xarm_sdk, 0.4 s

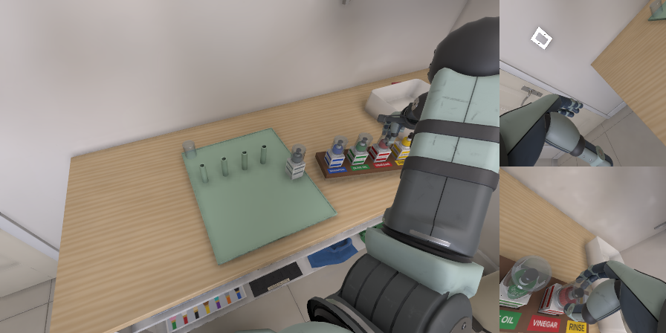R 344 -699 119, 0 -1 -100, 63 -77 0, 35, tips 12 14 104, 21 62 105, 5 62 105, -9 36 47. L 457 325 204, 0 0 -100, -100 0 0, 81, tips 13 10 103, 18 -89 104, 3 -89 105, -11 -90 102. Base. Head -33 48. Camera 119 -45 600, 56 -36 -75, -54 -84 0
right.set_servo_cartesian([344.3, -699.2, 119.0, 179.7, 0.3, 39.3])
right.set_gripper_position(367)
right.move_thumb(12.4, 14.2, 104.3)
right.move_index(20.6, 61.6, 105.1)
right.move_middle(5.1, 61.6, 105.3)
right.move_ring(-8.7, 35.6, 47.2)
left.set_servo_cartesian([457.1, 325.2, 203.8, 179.9, 0.0, -90.0])
left.set_gripper_position(850)
left.move_thumb(12.6, 10.3, 103.3)
left.move_index(17.7, -89.0, 104.3)
left.move_middle(3.4, -89.5, 105.3)
left.move_ring(-10.6, -90.1, 102.1)
base.move(0.0, 0.0, 0.0)
head.move(-32.9, 48.4)

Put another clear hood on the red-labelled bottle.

right.set_servo_cartesian([345.1, -699.0, 132.4, 179.7, 0.3, 39.3])
right.set_gripper_position(475)
right.move_thumb(12.4, 7.6, 104.4)
right.move_index(20.4, 68.2, 105.1)
right.move_middle(5.1, 68.8, 105.4)
right.move_ring(-8.7, 35.2, 47.9)
left.set_servo_cartesian([457.1, 325.1, 203.9, 179.9, 0.0, -90.0])
base.move(0.0, 0.1, 0.0)
